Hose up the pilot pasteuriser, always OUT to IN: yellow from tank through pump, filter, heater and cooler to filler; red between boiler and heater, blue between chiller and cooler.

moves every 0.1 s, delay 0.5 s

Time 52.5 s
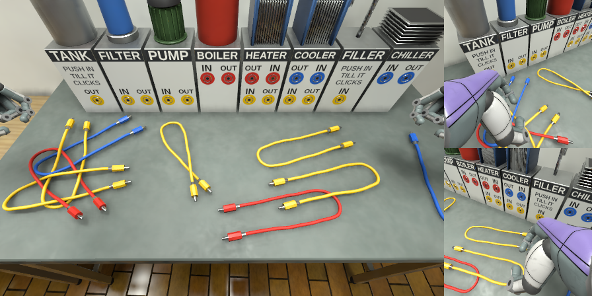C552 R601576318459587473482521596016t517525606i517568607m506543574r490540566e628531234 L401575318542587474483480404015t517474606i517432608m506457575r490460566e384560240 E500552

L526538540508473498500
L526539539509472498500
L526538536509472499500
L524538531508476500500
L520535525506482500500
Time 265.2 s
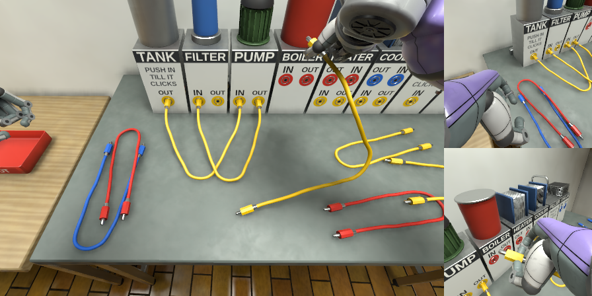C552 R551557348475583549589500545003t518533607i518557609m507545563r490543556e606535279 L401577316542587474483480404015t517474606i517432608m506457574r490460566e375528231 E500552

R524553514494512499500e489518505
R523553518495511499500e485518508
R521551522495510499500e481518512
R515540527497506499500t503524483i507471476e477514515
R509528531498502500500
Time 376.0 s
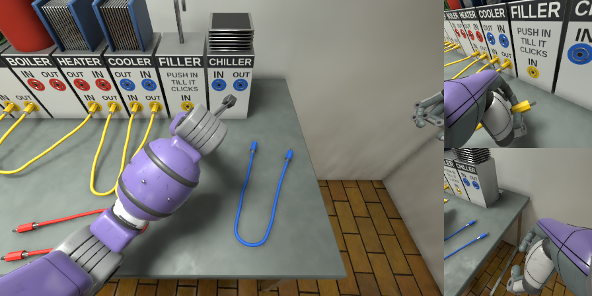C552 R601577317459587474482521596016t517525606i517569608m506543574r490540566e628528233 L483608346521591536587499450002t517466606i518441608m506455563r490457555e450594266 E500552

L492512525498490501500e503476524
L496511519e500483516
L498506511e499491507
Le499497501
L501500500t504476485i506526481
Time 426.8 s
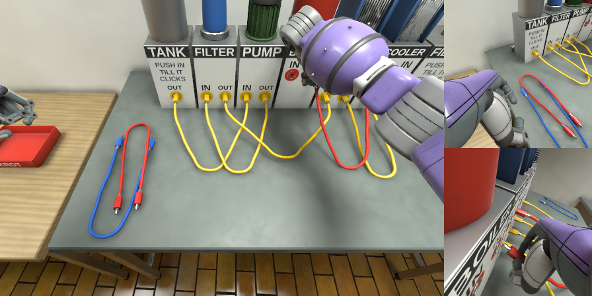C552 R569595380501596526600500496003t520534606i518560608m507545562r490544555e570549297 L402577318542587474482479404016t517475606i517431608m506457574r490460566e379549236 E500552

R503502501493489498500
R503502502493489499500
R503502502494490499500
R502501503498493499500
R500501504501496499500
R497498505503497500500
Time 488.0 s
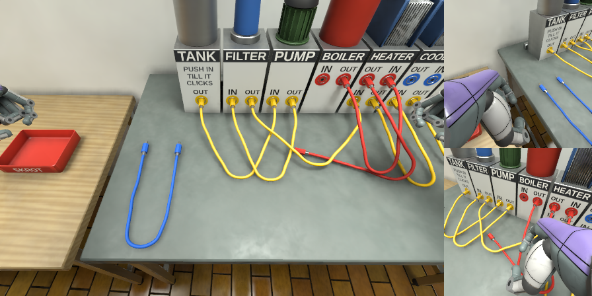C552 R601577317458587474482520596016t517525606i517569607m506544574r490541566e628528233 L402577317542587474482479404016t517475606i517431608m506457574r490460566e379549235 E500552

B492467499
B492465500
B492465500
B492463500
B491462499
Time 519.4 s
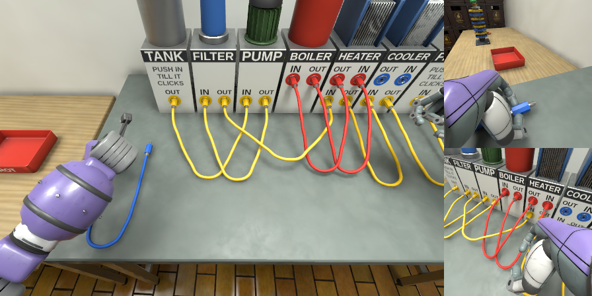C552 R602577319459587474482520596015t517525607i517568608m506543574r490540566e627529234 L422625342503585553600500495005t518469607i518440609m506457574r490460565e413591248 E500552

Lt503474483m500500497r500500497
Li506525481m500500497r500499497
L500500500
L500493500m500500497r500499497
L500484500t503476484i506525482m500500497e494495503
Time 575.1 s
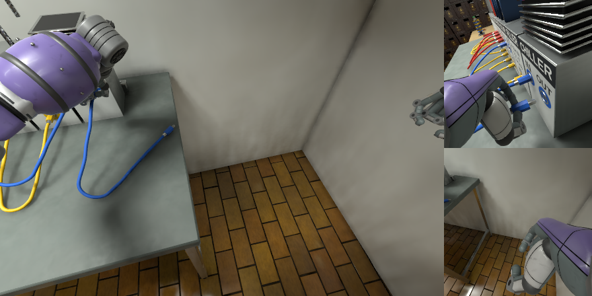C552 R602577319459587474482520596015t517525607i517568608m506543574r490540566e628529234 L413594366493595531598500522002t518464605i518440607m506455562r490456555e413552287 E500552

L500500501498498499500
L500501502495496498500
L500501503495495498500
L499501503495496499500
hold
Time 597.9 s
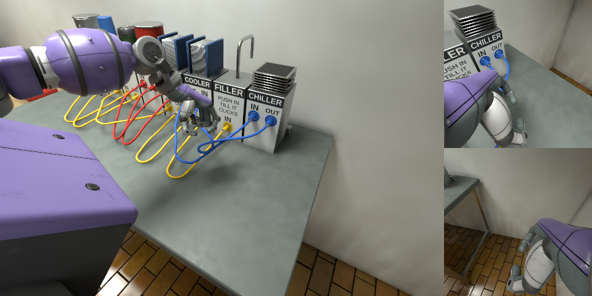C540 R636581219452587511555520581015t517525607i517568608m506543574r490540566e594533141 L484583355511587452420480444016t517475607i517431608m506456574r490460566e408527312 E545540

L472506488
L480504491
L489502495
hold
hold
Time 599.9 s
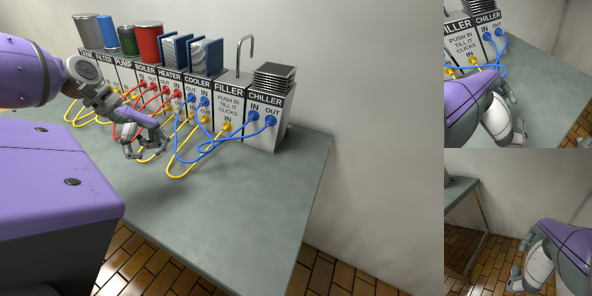C540 R636581219452587511555520581015t517525607i517568608m506543574r490540566e594533141 L456588342512587452420480443016t517475607i517431608m506456574r490460566e397515293 E545540

done
